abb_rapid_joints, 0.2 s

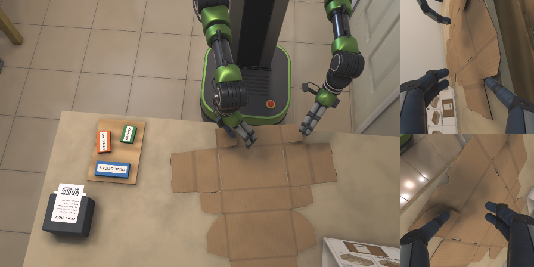R joints -14 22 75 -6 -103 -40, 612 -50 48, 31 41 -86, 51 69 51, 64, tips 0 -41 146, 12 41 146, -12 41 146. L joints 3 -6 100 13 -75 -34, 566 157 58, 78 -44 -45, -39 22 -89, 66, tips 0 42 145, 12 -41 146, -12 -41 146. Torso joints 728. Base. Camera 1063 -115 1193, -37 -5 -93, -10 99 -2
T_ROB_R: MoveAbsJ [-14.1,21.5,74.6,-5.6,-103.2,-40.2], vmax, fine, tool0;
T_ROB_R: g_MoveTo 64.0;
T_ROB_R: Set_thumb [0.0,-40.5,145.6];
T_ROB_R: Set_index [11.5,40.6,146.4];
T_ROB_R: Set_middle [-11.5,40.6,146.4];
T_ROB_L: MoveAbsJ [3.0,-6.1,100.4,12.6,-74.8,-33.6], vmax, fine, tool0;
T_ROB_L: g_MoveTo 66.1;
T_ROB_L: Set_thumb [0.0,42.5,145.1];
T_ROB_L: Set_index [11.5,-40.7,146.3];
T_ROB_L: Set_middle [-11.5,-40.7,146.3];
Set_torso [728.3];
Set_base [0.0,0.0,0.0];

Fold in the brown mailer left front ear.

T_ROB_R: MoveAbsJ [-13.8,20.8,73.5,-5.1,-100.3,-40.4], vmax, fine, tool0;
T_ROB_R: g_MoveTo 87.9;
T_ROB_R: Set_thumb [0.0,-64.3,143.8];
T_ROB_R: Set_index [11.5,41.6,146.4];
T_ROB_R: Set_middle [-11.5,41.6,146.4];
T_ROB_L: MoveAbsJ [1.6,-5.7,102.8,11.9,-77.4,-31.6], vmax, fine, tool0;
T_ROB_L: Set_thumb [0.0,42.1,145.4];
T_ROB_L: Set_index [11.5,-40.5,146.4];
T_ROB_L: Set_middle [-11.5,-40.5,146.4];
Set_torso [727.3];
